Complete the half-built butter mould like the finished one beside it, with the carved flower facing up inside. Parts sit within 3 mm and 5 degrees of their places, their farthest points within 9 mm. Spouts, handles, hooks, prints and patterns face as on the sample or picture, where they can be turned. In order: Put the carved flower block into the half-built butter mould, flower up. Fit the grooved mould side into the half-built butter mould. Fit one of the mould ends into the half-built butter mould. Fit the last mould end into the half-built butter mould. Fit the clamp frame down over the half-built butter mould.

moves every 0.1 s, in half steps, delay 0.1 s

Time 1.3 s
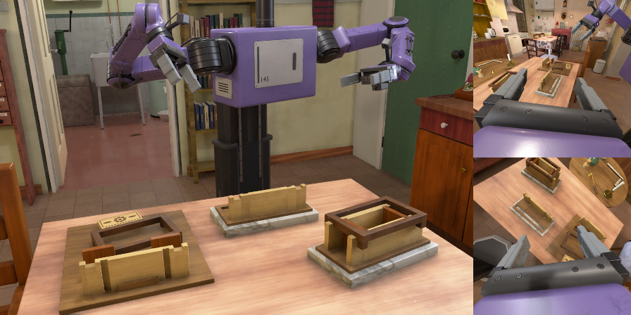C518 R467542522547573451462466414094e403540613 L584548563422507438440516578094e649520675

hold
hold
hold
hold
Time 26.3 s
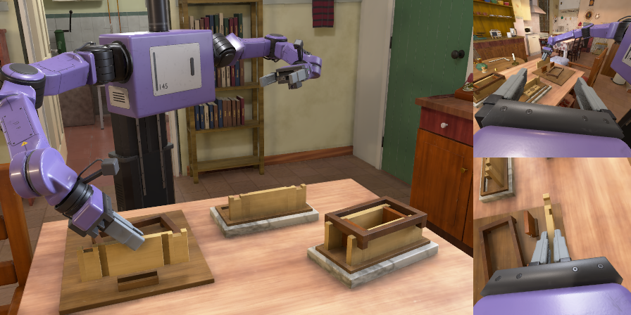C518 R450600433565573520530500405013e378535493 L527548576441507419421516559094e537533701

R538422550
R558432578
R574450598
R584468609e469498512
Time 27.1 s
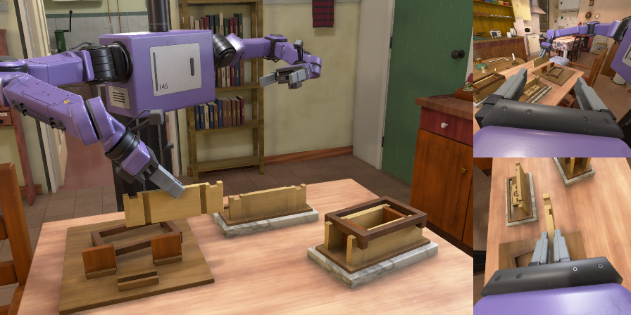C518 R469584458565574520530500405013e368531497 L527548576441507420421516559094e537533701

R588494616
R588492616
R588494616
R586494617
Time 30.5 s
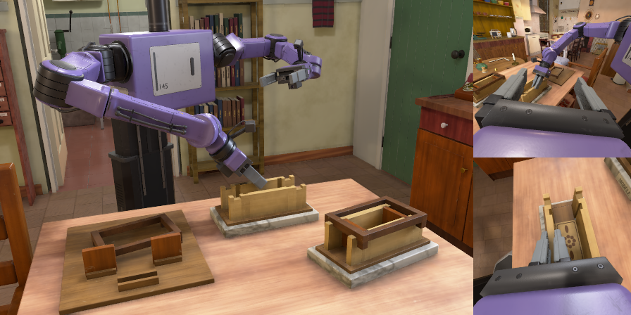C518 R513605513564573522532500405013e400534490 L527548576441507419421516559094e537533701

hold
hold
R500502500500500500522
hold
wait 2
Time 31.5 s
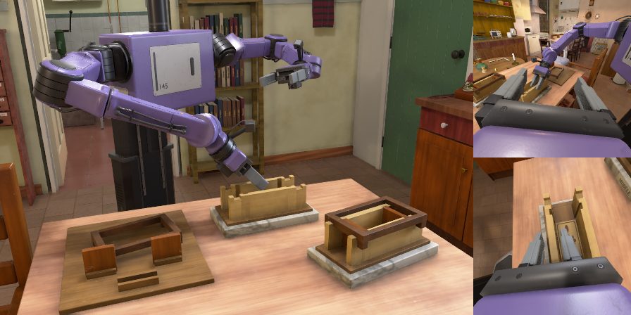C518 R512604514564573522532500405035e399533490 L527548576441507419421516559094e537533701

R487442490
R475448475
R456466453
R433480429502500498500
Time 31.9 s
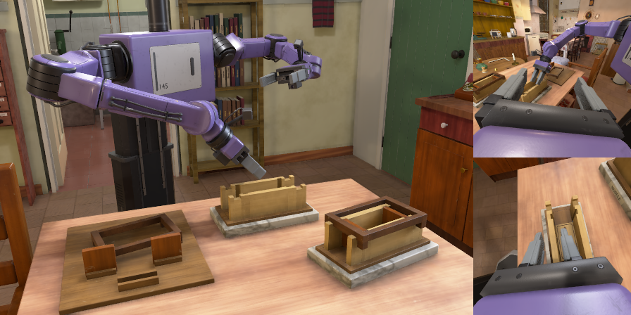C518 R510596512564573522532500405035e395530490 L527548576441507419421516559094e537533701

R417492411
R408498400
R405502399
R403504399500502498500
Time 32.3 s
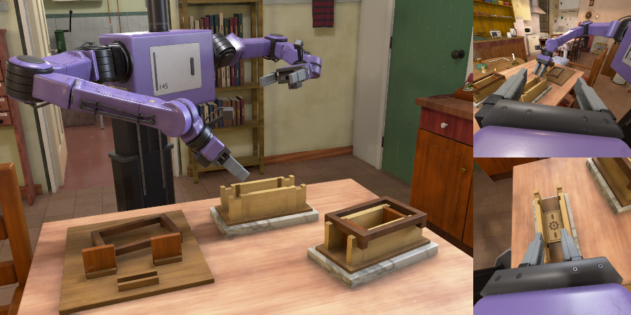C518 R496594497565573522531500405035e378531493 L527548576441507419421516559094e537533700

R403504399
R403504399
R403502397
R403502397
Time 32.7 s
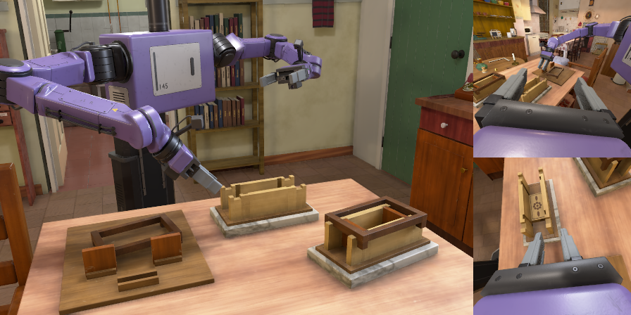C518 R480594480566572521531500405035e367533497 L527548576441507419421516559094e537533701

R405502397500500498500
R405504399
R412508404
R423514412
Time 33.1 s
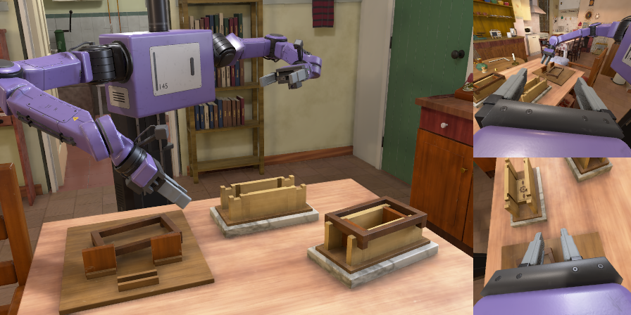C518 R464595463567571521530500405035e363533500 L527548576441507419421516559094e537533701

R446524432500500498500
R475532457
R496534480
R507524493
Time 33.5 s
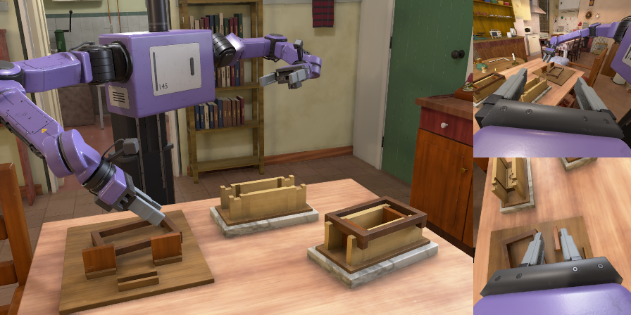C518 R456599452568570522531500405035e365534498 L527548576441507419421516559094e537533701

R506516499
hold
hold
hold
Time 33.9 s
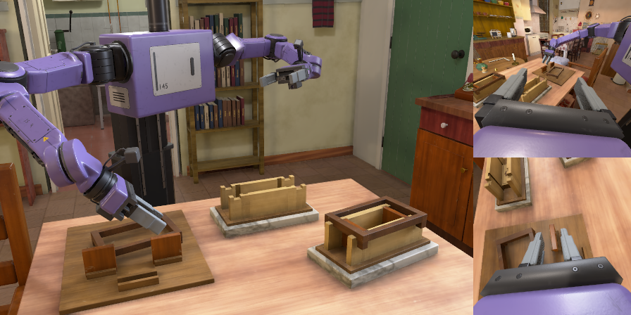C518 R457601452568570521531499405035e366534498 L527548576441507419421516559094e537533701

R504508502
R510516503
R517532506500500502500
R521542508
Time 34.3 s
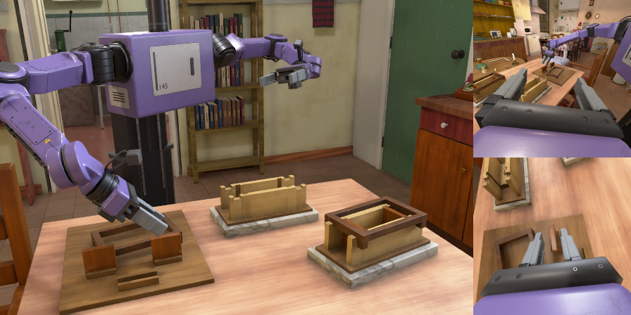C518 R458603452568571521531499405035e366534498 L527548576441507419421516559094e537533701

R521542508
R515534506
R508522503500502500500
hold
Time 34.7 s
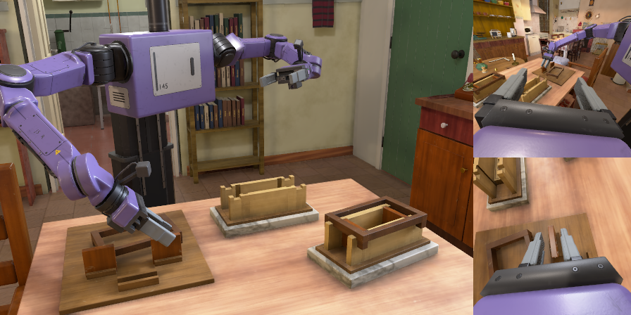C518 R461610453567571521530500405035e370536496 L527548576441507419421516559094e537533701

hold
R500500500500500500466
hold
hold
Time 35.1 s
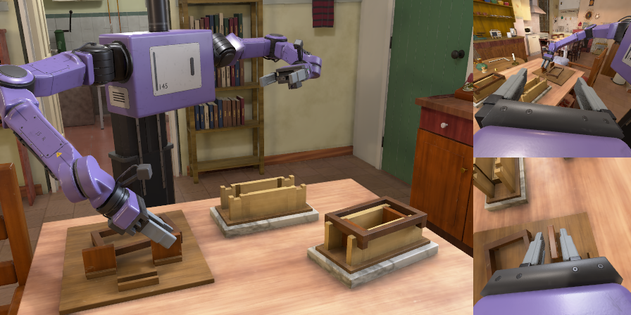C518 R461610453567571521530500405017e371536496 L527548576441507419421516559094e537533701

hold
R500496500
R500486500
R500472500
R500462500
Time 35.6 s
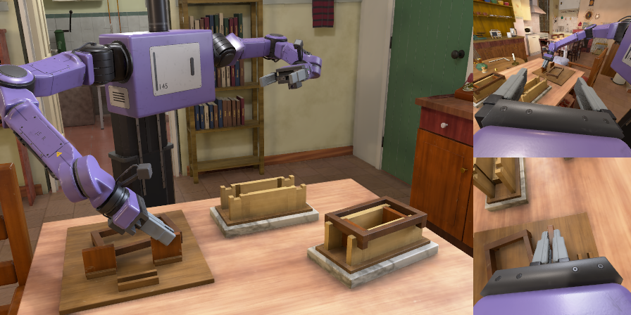C518 R461610453567571521530500405010e370536496 L527548576441507419421516559094e537533701

R500460500
R500470502
hold
hold
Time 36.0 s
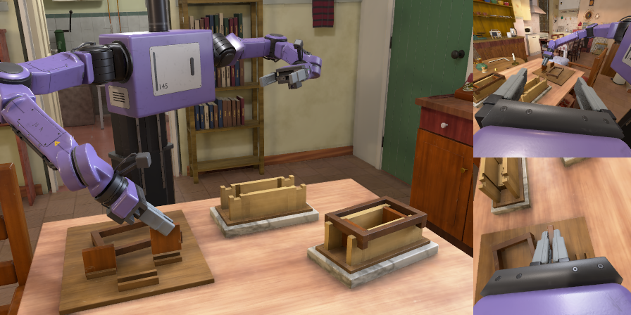C518 R461603453567571521530500405010e368534497 L527548576441507419421516559094e537533700

hold
hold
R500488500
R502472502500502500500
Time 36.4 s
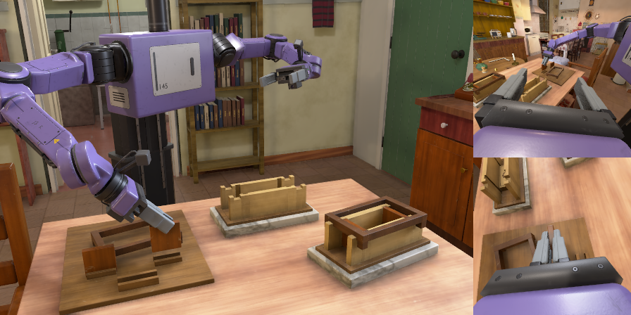C518 R461603453567571521530500405010e368534497 L527548576441507419421516559094e537533701

R516450512500510500500
R531438524500520500500
R551440538500530500500
R562448547500538500500
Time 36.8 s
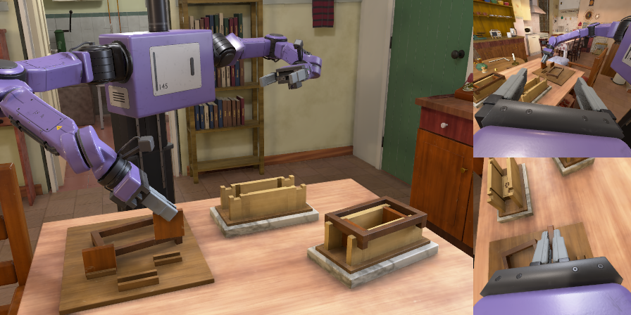C518 R465594456568571515521500402010e364532499 L527548576441507420421516559094e537533701

R571460554500544500500
R575470555500548498500
R577476557500550498500
R578478559502548498500e524494485
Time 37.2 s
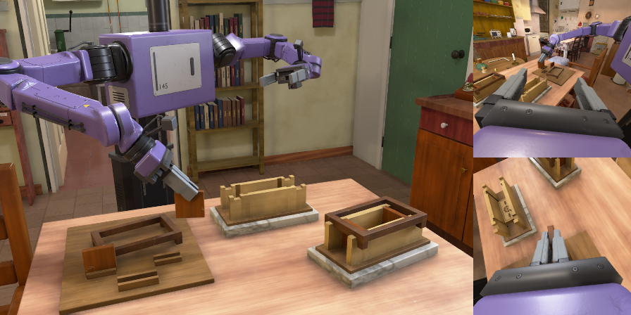C518 R477589465570572496495499400010e363531499 L527548576441507419421516559094e537533701

R576480559502548498500e538494479
R573480558502550498500
R573482558500550498500
R573480556500550498500
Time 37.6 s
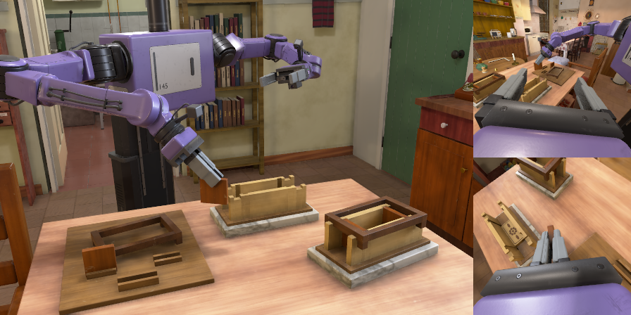C518 R488586474567572481472500404010e368530497 L527548576441507419421516559094e537533700

R573480556500550498500
R573480556500550498500
R571480558498550498500
R571480558498550498500
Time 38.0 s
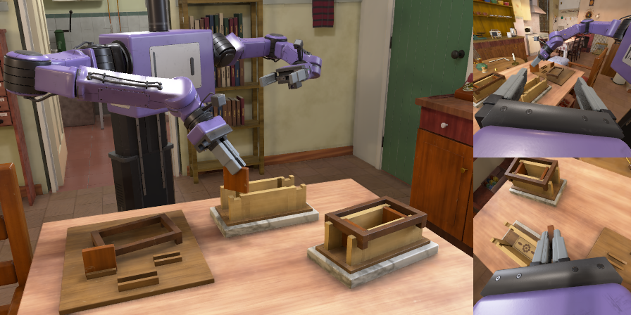C518 R500584483559572463447500415010e383527492 L527548576441507419421516559094e537533701

R569480558500550498500
R569482558500550498500
R567484558500548500500
R565488559500548500500
